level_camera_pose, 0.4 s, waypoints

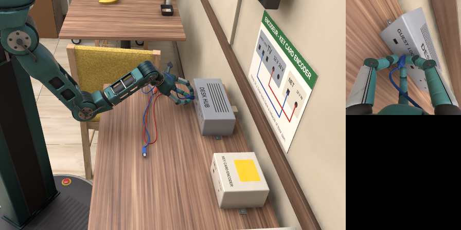R 120 804 1141, 84 53 9, 35 -42 -84, 22, tips 0 -22 152, 12 7 152, -19 11 153. Base. Camera 855, 4 62 78, 100 -7 0
R530701535584553509535458416022t500500500i500500500m500500500 B500500500

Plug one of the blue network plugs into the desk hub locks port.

R530701535584553509535458416017i493496500 B500500499
